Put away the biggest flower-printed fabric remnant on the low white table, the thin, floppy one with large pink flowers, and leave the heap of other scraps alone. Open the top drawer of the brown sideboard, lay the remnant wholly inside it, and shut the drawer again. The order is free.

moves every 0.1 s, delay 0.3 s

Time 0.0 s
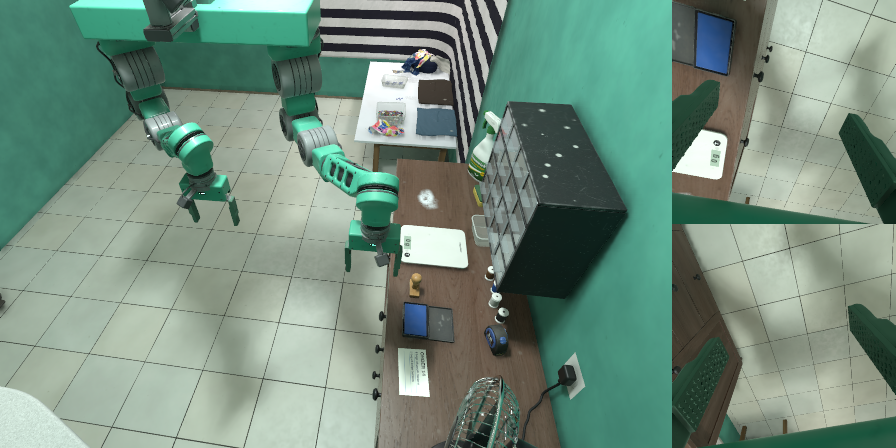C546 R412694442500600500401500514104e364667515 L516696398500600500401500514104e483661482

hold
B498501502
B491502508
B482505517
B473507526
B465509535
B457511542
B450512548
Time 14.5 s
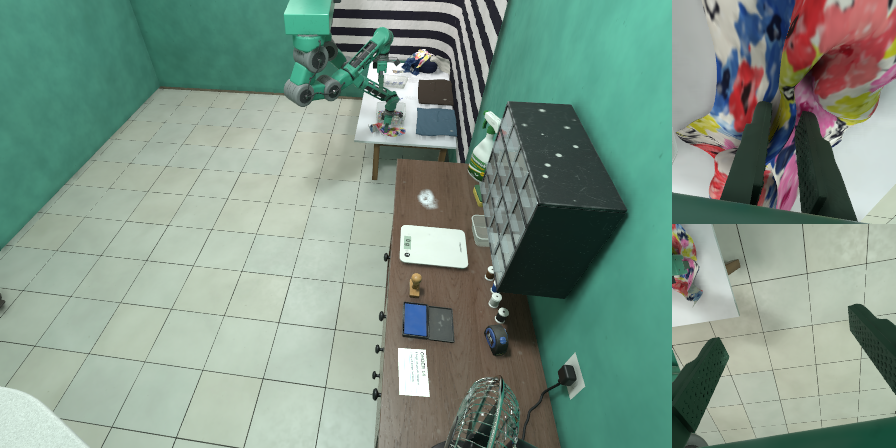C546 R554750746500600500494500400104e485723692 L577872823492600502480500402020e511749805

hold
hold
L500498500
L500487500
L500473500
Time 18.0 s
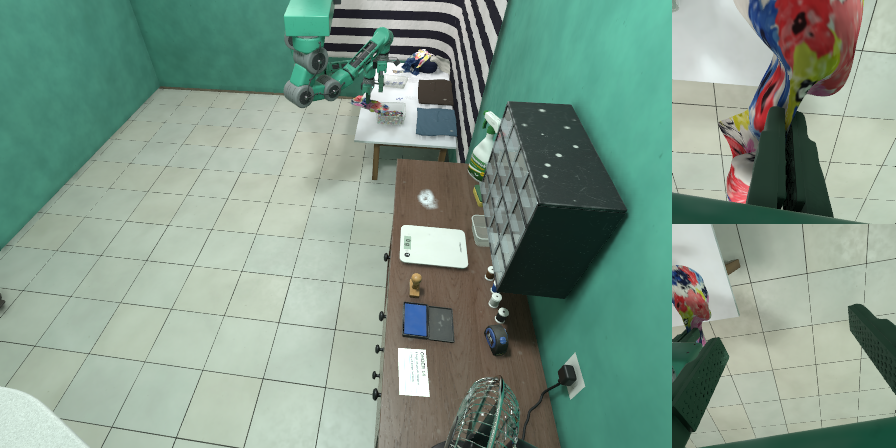C546 R554750746500600500494500400104e485723692 L543808801500600500468500405003e449742794

B499483496
B499478495
B499473495
B499469494
B499464492
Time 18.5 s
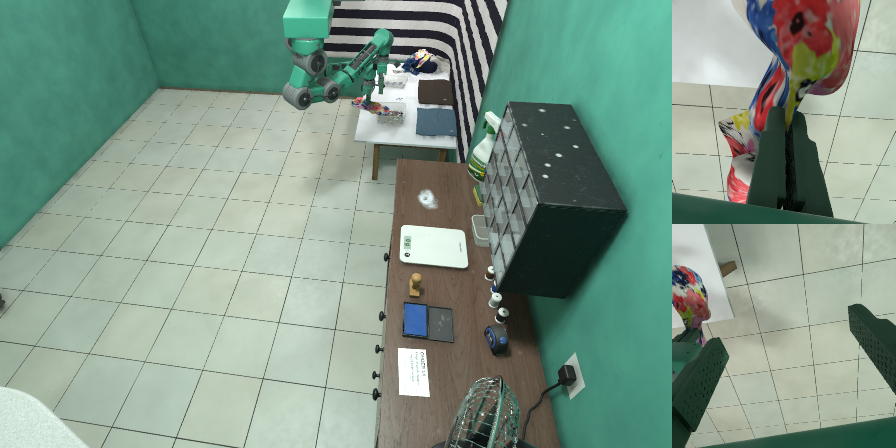C546 R554750739500600500493500400104e484723687 L543808795500600500468500405003e448742790

B499460491
B499456491
B498451490
B498447489
B498444488
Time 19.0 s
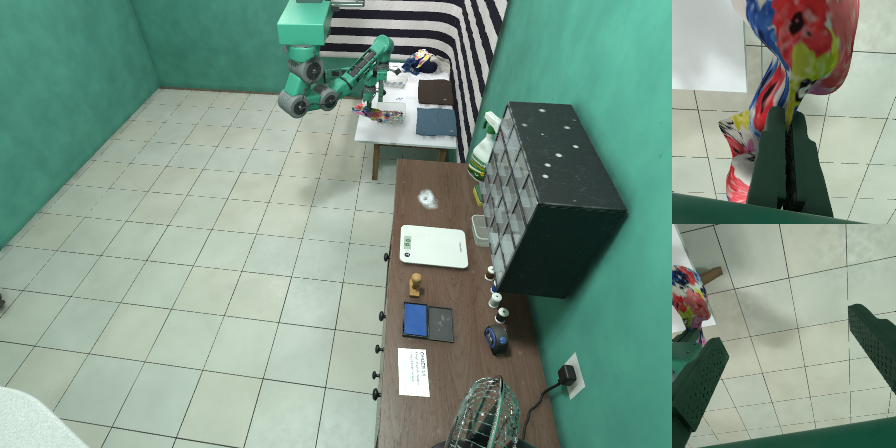C546 R552750718500600500490500400104e481723669 L543808774500600500465500406003e448742773

B498440487
B497438487
B497435487
B498433486
B498431485
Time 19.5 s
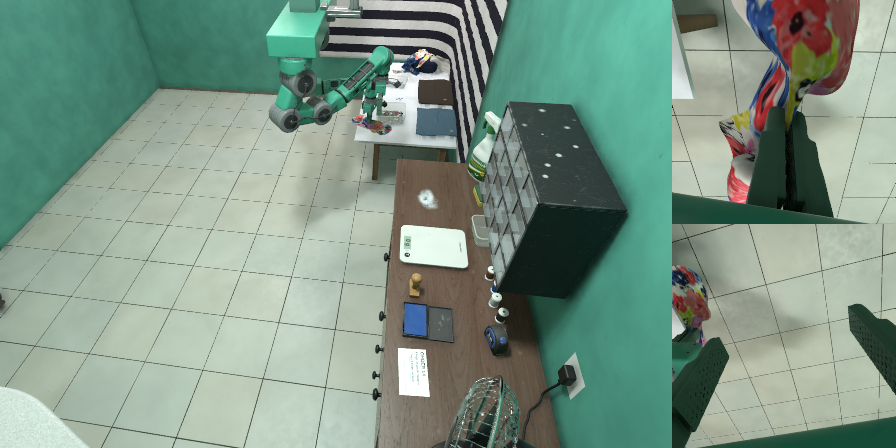C546 R548750684500600500486500401104e475723639 L541808740500600500461500408003e447742745

B497428485
B497428485
B497427485
B497426485
B497425484
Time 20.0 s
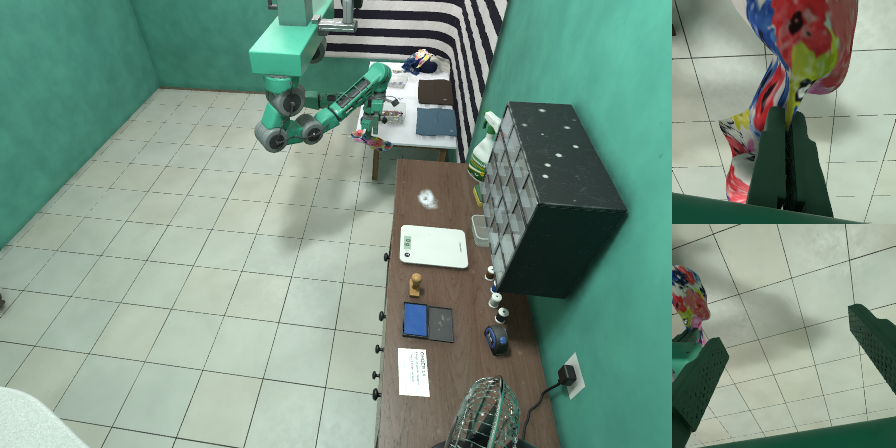C546 R541750643501600500481500402104e466723603 L537808699500600500456500410003e443742709

B497425484
B497425484
B497427485
B497427485
B497428485
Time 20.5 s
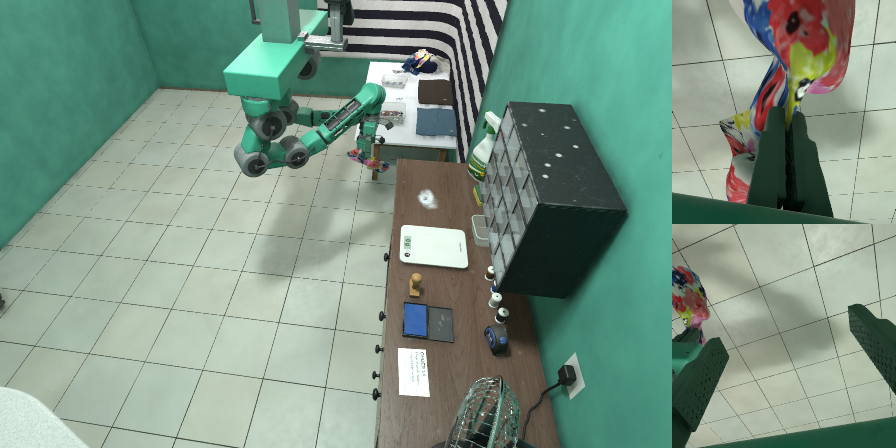C546 R530750598500600500475500403104e453723563 L530808655500600500451500413003e437742671

B497430485
B497433486
B498435486
B498437487
B498440488
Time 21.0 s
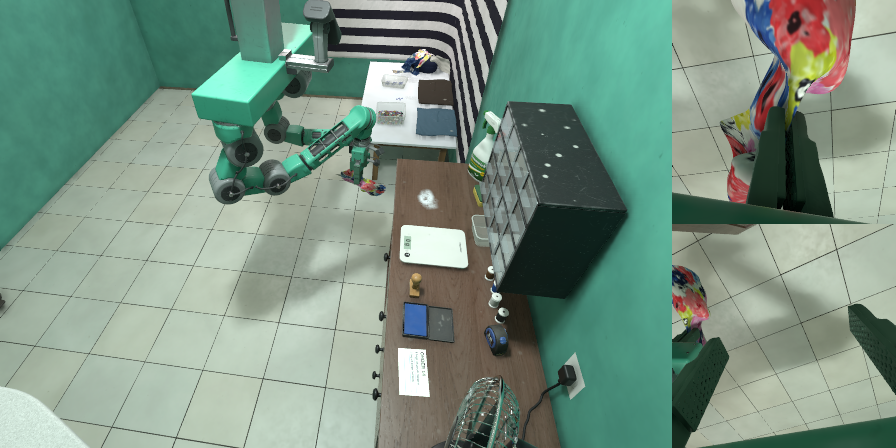C546 R517750556500600500469500405104e439723525 L520808613500600500446500416003e429742634

B498443488
B498447488
B498451490
B498455491
B499460492
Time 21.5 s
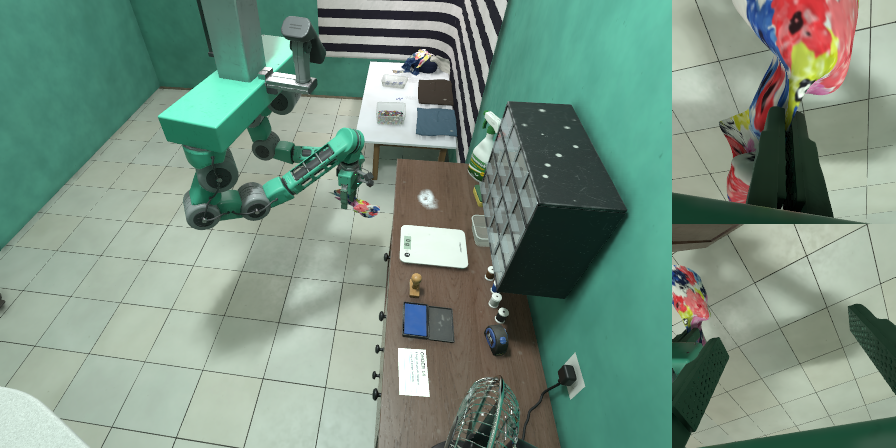C546 R505750522500600500465500406104e425723494 L511808578500600500442500419003e420742603

B499464492
B499468493
B499473494
B499478495
B500482496
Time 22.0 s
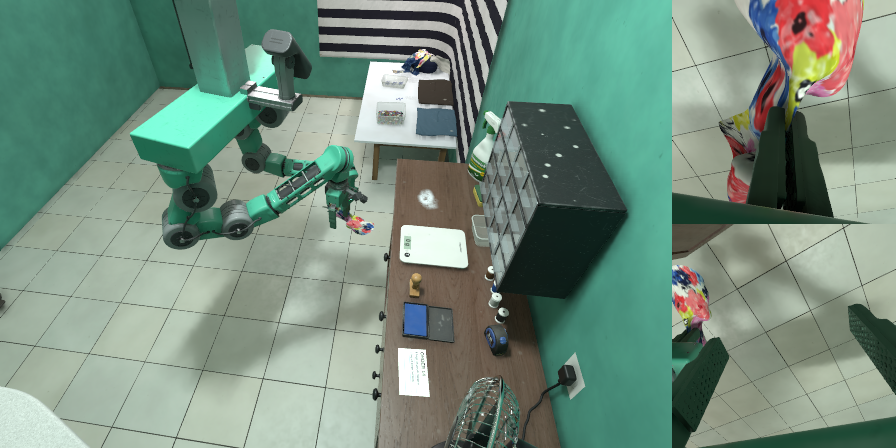C546 R496750499501600500462500408104e414723472 L504808555500600500439500421003e413742581

B500488498
B500493499
hold
hold
hold
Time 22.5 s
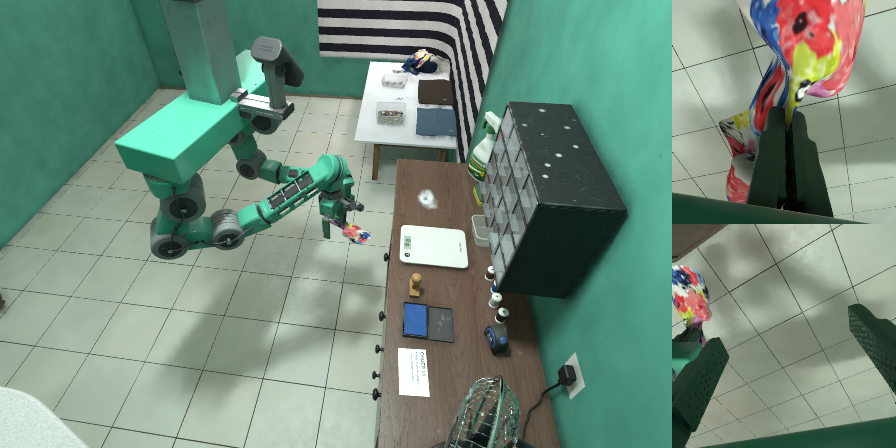C546 R492750488500600500461500408104e409723462 L500808544500600500438500421003e409742571

hold
hold
hold
hold
hold
